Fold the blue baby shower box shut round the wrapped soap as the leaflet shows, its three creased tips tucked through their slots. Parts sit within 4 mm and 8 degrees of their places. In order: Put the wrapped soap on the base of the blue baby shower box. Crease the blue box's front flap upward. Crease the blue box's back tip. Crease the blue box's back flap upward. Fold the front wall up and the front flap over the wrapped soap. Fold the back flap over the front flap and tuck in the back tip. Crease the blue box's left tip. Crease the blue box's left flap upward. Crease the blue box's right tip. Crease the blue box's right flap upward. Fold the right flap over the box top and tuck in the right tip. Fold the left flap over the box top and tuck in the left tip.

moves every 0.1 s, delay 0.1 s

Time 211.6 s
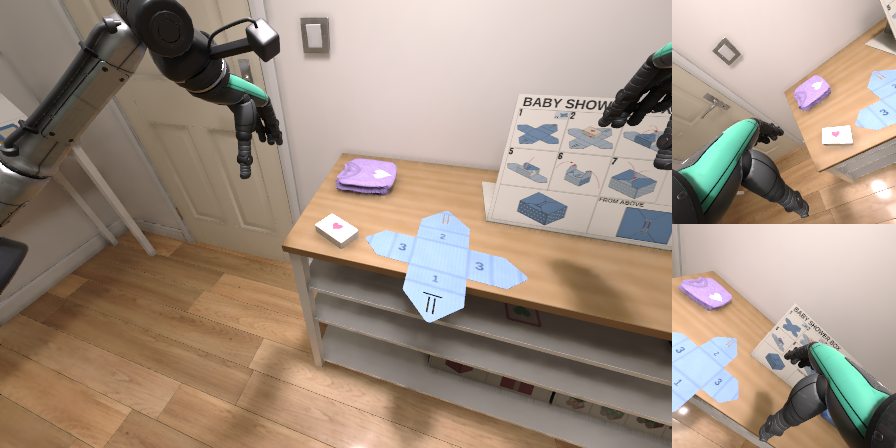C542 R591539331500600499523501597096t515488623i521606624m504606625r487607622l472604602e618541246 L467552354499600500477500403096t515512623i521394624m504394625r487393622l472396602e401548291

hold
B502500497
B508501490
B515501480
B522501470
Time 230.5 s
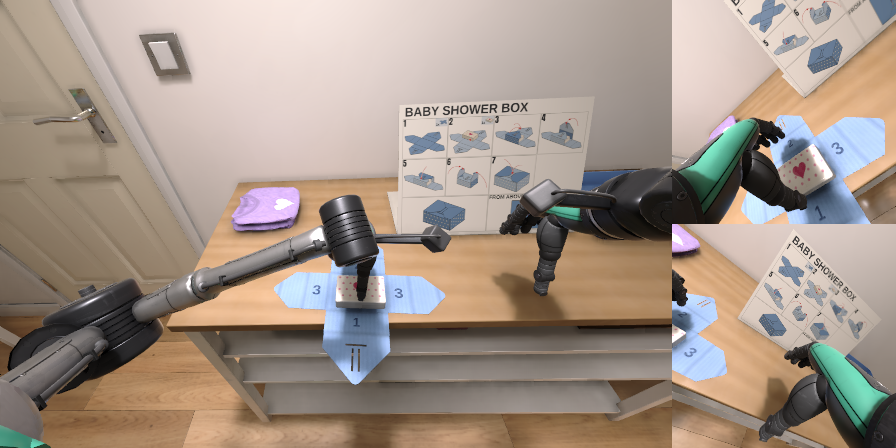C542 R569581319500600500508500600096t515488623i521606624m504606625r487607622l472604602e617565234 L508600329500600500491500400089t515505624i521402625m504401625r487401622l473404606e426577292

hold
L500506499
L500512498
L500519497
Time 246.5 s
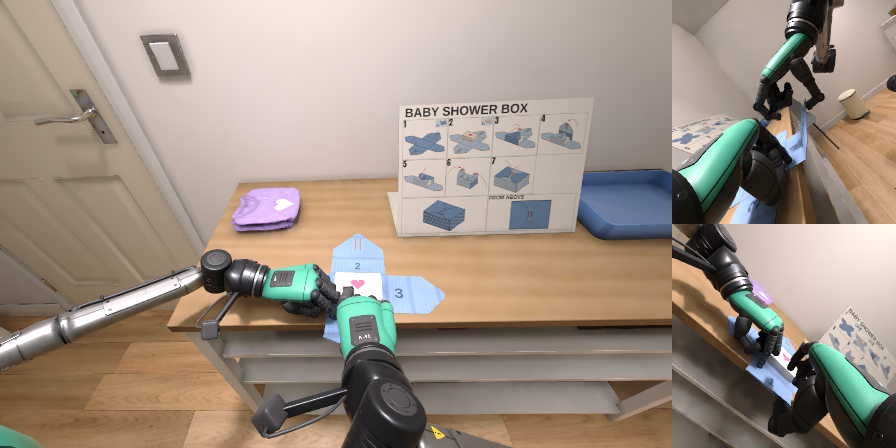C542 R504604304507596528492472596029t516516607i516577607m506543575r490540566l479539559e582592247 L493617316559581495419559507000t521456581i517450625m506456575r490460566l477461560e390569267

R502491513493503500500 Li501505498
R501496506497502500500 Li501507498
Li501508498
R500500501500500500500 Li501508497
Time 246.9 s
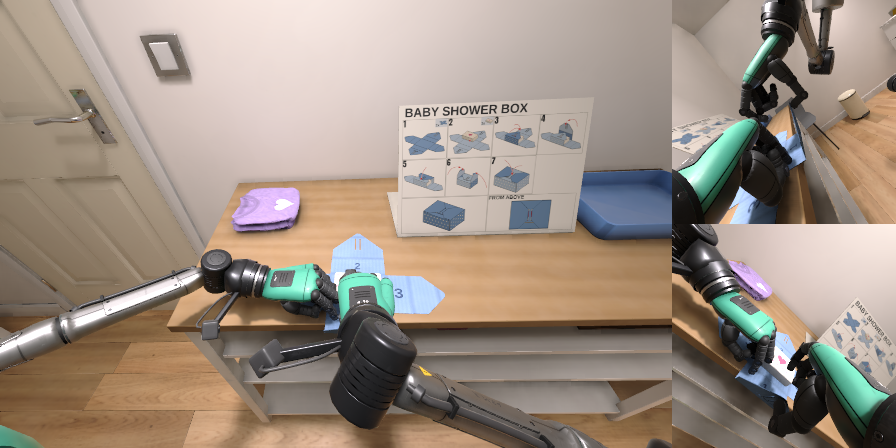C542 R505602307508597521496479598029t516516607i516577607m506543575r490540566l479539559e579592250 L493616316559581495419559507000t521456581i517451624m506456575r490460566l477461560e390569267

Rt500501500 Li502509497
Li501507497
Li501508497
Rt501500500 Li501509496
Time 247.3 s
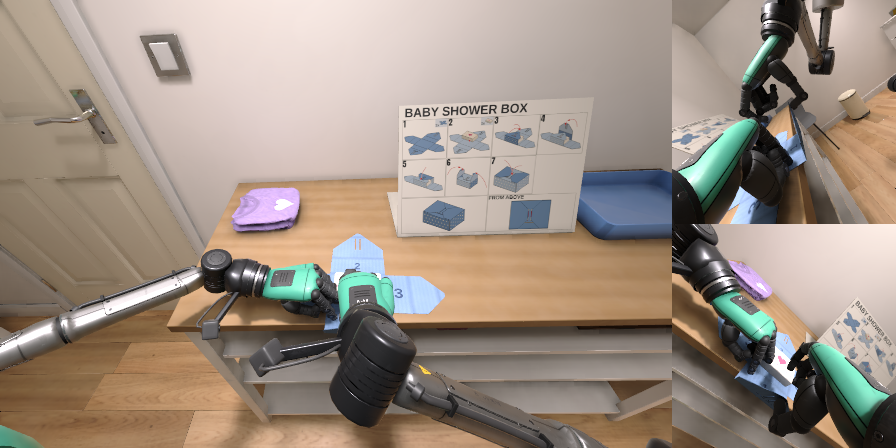C542 R505602307508597521495479598028t516517607i516577607m506543575r490540566l479539559e579592250 L494616316559581495419559507000t521456581i517453624m506456575r490460566l477461560e390569267

R500499500 Li502509496
R500498499498501500500
R500496497496503500500 Li502509496
R501492495493506500500 Li501509496
R502488496491507500500 L499501499i500510495
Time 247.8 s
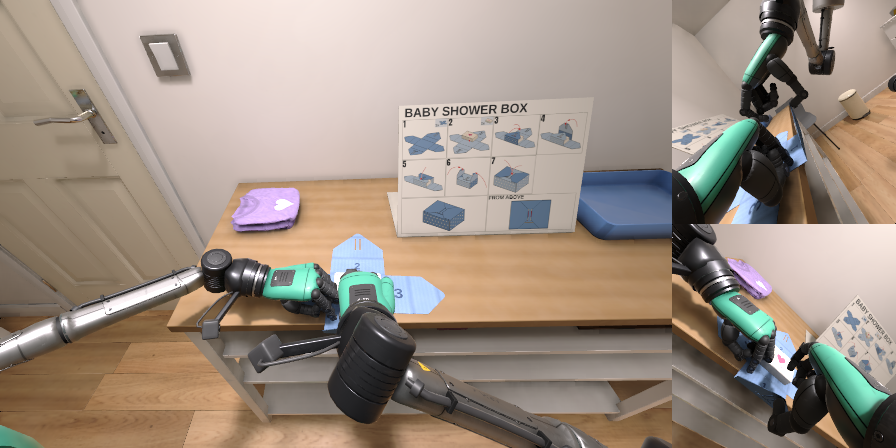C542 R505601306508598517498483599028t516517607i516577607m506543575r490540566l479539559e576592251 L494616316559581495420559507000t521456581i519454624m506456575r490460566l477461560e390569267

R502485503492506501500 L498498499
R502485512493505501500 L497495500i500512494
R503490526495503502500e493491514 L492491503i498506497
R503496538496501504500e502485517 L487487508i499500500
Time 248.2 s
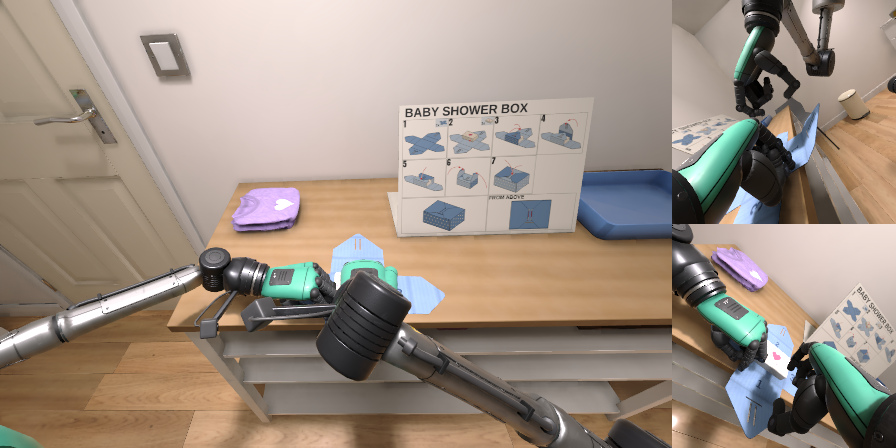C542 R506596307508599506506493600028t516517607i516577607m506543575r490540566l479539559e571591255 L493615316558581495419559507000t521456581i520463619m506456575r490460566l477461560e389568267

R503502546497500505500e510477520 L484488518i499496502
R503506550497500506500e510476520 L484492529i499494503
R504508553498500506500e502483515 L489495539i499494503
R504509553498500506500e494489512 L494498547i499496502
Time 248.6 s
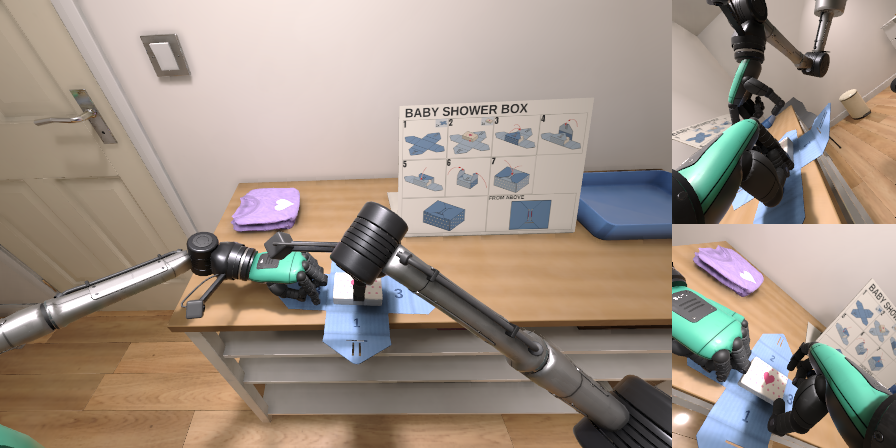C542 R507597325502600500507500600028t516517607i516577607m506543575r490540566l479539559e573582263 L487611323558581495419559507000t521456581i519459622m506456575r490460566l477461560e389566268

R503509553498499507500e489489512 L497499551i499496501
R504509553498499507500 L499499552i499497501
R504509552498500506500 L499500549i500498501
R503511549498500505500 L499500544
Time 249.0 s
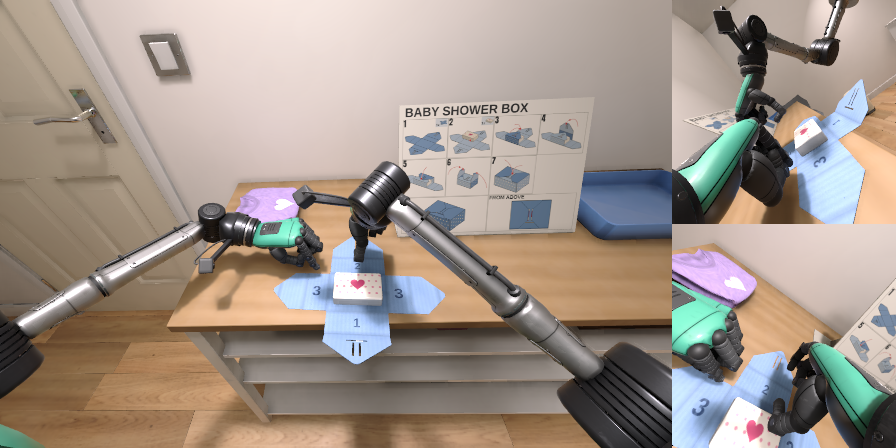C542 R508601350492600494506506600028t516517607i516577607m506543575r490540566l479539559e566575270 L485610346559581494420559507000t521456581i517454624m506456575r490460566l477461560e404572282

R502517542499500505500e483483513 L499500533
R502522533500500504500e490483511 L500499521
R502524521e496487508 L500499510
R501524511e499493504
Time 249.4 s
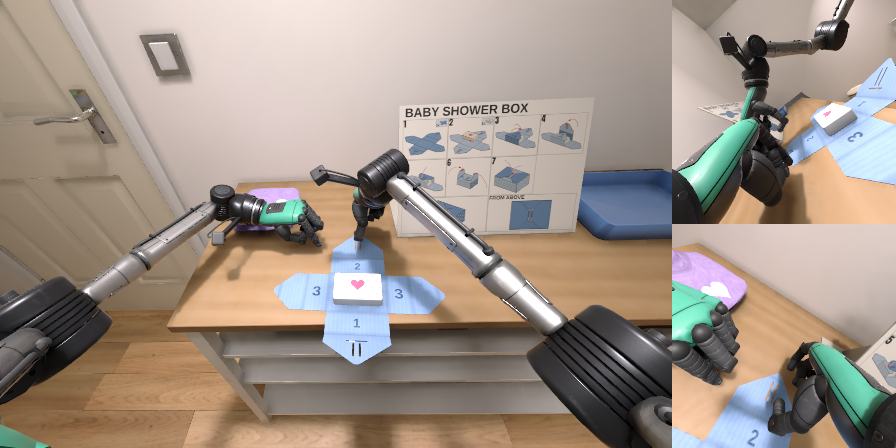C542 R508609366486599491506510599028t516517607i516577607m506543575r490540566l479539559e561568275 L484610359559581495419559507000t521456581i518453624m506456575r490460566l477461560e413572289

R501519504e501498501
R501511501e502500500
R501505500e502500500 L500500500
hold
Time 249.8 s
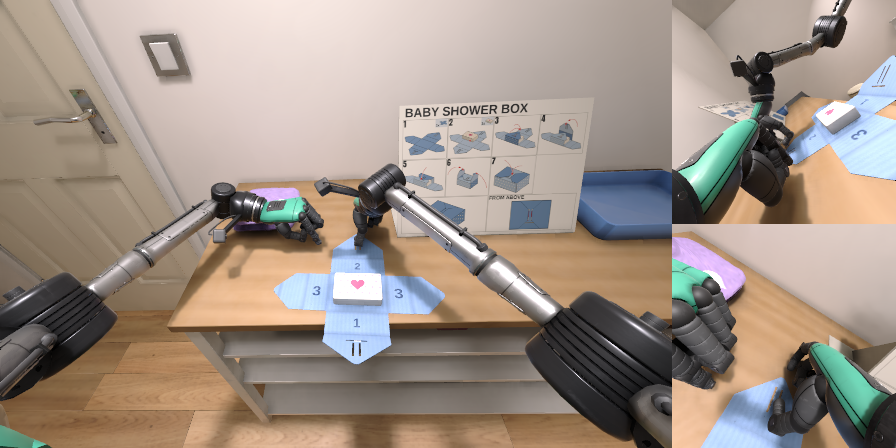C542 R508615368486599492506509599028t516517607i516577607m506543575r490540566l479539559e561567276 L484610359558581495419559507000t521456581i518453624m506456575r490460566l477461560e413572289

R500500500500500500500
hold
hold
R500501498 L509502499
R500502497 L519505498
